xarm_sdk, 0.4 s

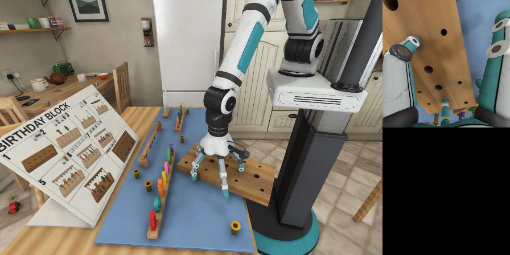R 336 443 36, -1 0 -100, 100 7 -1, 148, tips 0 -82 147, 112 -37 129, 48 66 147, -51 65 146, -112 -37 129. Base. Camera 284 905 473, 24 -83 -51, -96 -27 -2
arm.set_servo_cartesian([335.6, 442.6, 35.9, -179.6, 0.1, 94.1])
arm.set_gripper_position(798)
arm.move_thumb(0.0, -81.9, 146.6)
arm.move_index(112.4, -36.6, 129.4)
arm.move_middle(48.3, 66.2, 146.9)
arm.move_ring(-51.0, 65.3, 146.4)
arm.move_little(-112.4, -36.6, 129.4)
base.move(0.0, 0.0, 0.0)

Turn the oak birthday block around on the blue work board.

arm.set_servo_cartesian([348.3, 427.4, 36.1, -180.1, 0.2, 64.5])
arm.set_gripper_position(822)
arm.move_thumb(0.0, -82.3, 147.1)
arm.move_index(112.6, -36.7, 129.2)
arm.move_middle(48.3, 66.4, 146.5)
arm.move_ring(-55.6, 69.9, 144.1)
arm.move_little(-112.6, -36.7, 129.2)
